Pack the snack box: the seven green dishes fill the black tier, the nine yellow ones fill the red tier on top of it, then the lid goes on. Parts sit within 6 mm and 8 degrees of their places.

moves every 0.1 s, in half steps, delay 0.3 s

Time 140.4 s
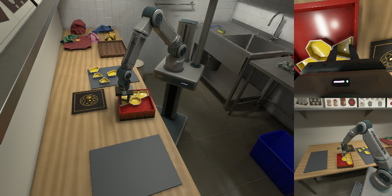C540 R472690455499600501402499480037e509563497

hold
R500500500500500498497
hold
hold
R500500500
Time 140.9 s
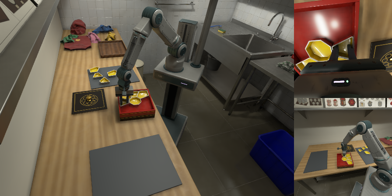C540 R472691455499600501402499480027e508564496

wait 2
R500474500
R500450502
R497446512498506500500
R491464527500518500500
R477480560500538500500
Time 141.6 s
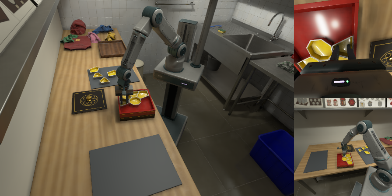C540 R472686455500600501402500480024e510561498

R468488591500556500508
R458494615500570500500
R455498625500576500510
R453500626500578500500
R455500627500580500507
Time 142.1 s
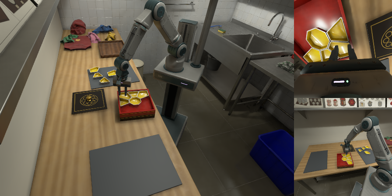C540 R466680472500600501401500516032e511555507

R455500627500580500500
R453500626500578500508
R455500627500578500500
R455502627500578500500
R455504627500578500500
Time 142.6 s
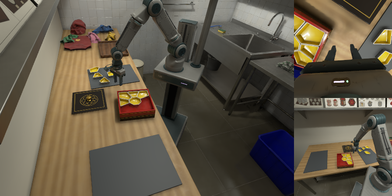C540 R454680503500600500434500575054e507553517

R453510626500578500500
R453524626500578500500
R455538625502578500500
R460546614502570500500
R466544597500560502500
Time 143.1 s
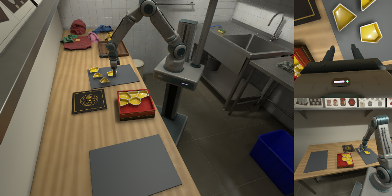C540 R442683534501600500496500600054e499557527

R476532566500540502500
R487518538500522502500
R495506511500508500500
R500502502
R500500500
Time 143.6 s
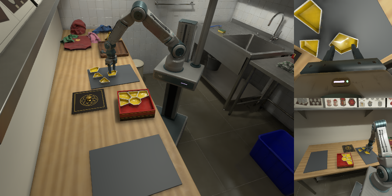C540 R435692555500600500540500592054e488567534

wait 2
R501512502
R503526505502500499500
R501534502
R500530500
R500522500
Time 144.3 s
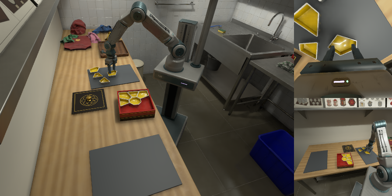C540 R435693556500600500541500591054e487568534

R502512500498500500516
R500504500
R500502500500500500500
hold
hold
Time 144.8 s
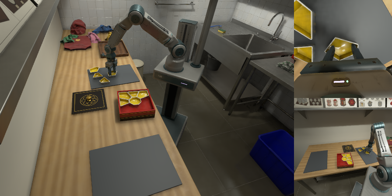C540 R435699556501600500541500591067e484571534

hold
R500474500500500500506e511486490
R502448499e524470485
R505424489
R511422472500502500500
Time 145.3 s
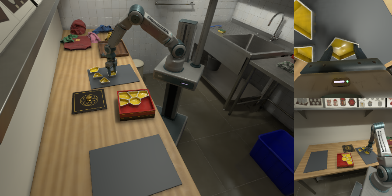C540 R435698556501600500541499591068e485571534

R519426439
R533436405500504500500
R543452381500504500500
R547470374500506500500
R546486369
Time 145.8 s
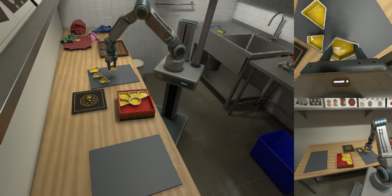C540 R439680545501600500542500591068e497559526

R546496369500506500500
R546498369
R548500372498506500500
R546500369
R548500370500506500500
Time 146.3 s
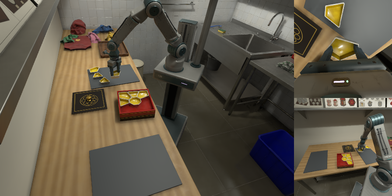C540 R450676513500600501546499589068e511553510

R546500369500504500500
R546500371500504500500
R546500371498504500500
R548502370500506500500
R548506370500506502500
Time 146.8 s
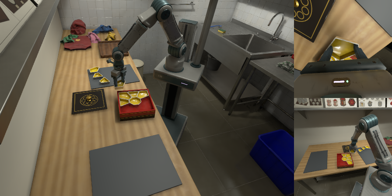C540 R462676481500600500550499587068e522555496

R547510374500504502500
R540510384498504500500
R534510401498504500500
R525508432
R515504463
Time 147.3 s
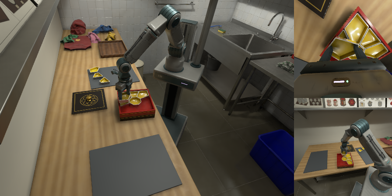C540 R474678450500600501554500584068e532561482

R505500487
hold
hold
R500500500
hold
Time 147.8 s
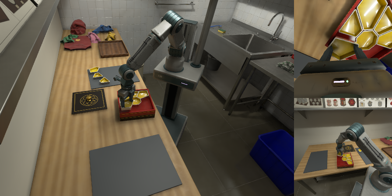C540 R477679440500600500555500584069e534564478

hold
R499512504
R499526506500502498500
R499536506
R498536501
R498534501
R500530502
R500522500
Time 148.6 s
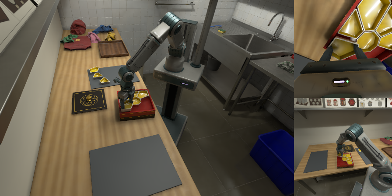C540 R477684441501600500555499583069e532567476

R502516500
R500508500
R500504500
hold
R500502500500500500490
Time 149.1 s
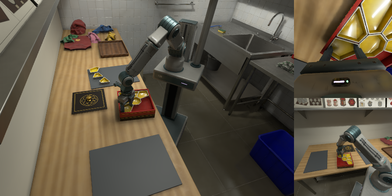C540 R477690441501600500556499583069e530570474

R500502500500500500490
R500502500500500502490
hold
R500498500500500500503
hold
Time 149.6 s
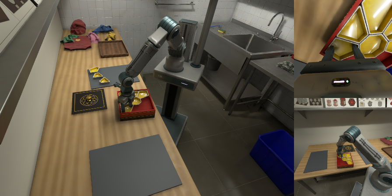C540 R477691441501600500556499583053e530571474

hold
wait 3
R500474500
R500450502
R494446509500498500500
R486464523500494500500
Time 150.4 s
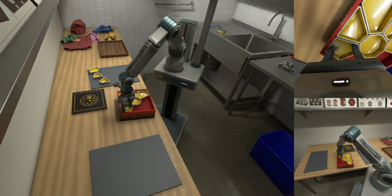C540 R477691441501600500556499583056e530570474

R465480549500486500500
R447486576500480500491
R433494597500476500500
R429498604500474500491
R429500606500472500500
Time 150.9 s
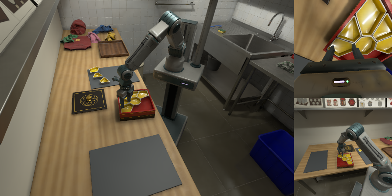C540 R473681447501600500550499587056e528563481

R427500606500474500491
R427500606500474500500
R429500606500474500492
R429498604500472500500
R429500604502472500500
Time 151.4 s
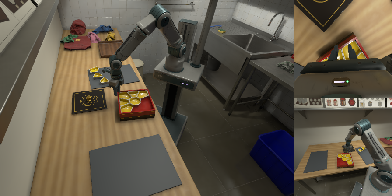C540 R455680473501600500529500596031e513561494

R427500604502472500500
R429500606500474500500
R429500606500474502500
R429500606500474502500
R429504604500472500500
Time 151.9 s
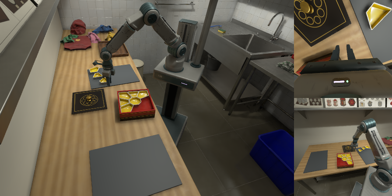C540 R437680499501600500505500600023e500563509

R429510606500474500500
R429524606500474500500
R430538602502474500500
R436546594502474500500
R446544579500478502500
